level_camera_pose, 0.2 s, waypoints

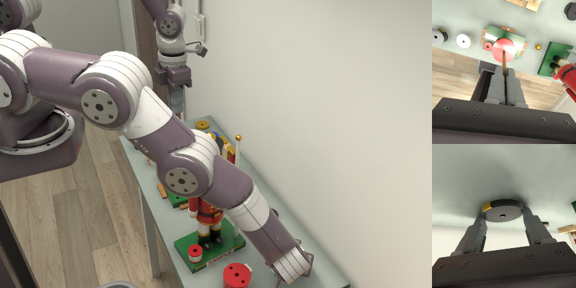R 190 760 572, 21 77 60, -94 -1 34, 62. L -97 502 846, 0 100 0, 52 0 -85, 7. Base. Camera 780, 1 59 81, 100 -1 0
R547690393521577560406499534062 L476626462500600500552500415007 B500500500

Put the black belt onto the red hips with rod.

R547690393521577560406500534059 L476625461501600500552499415000
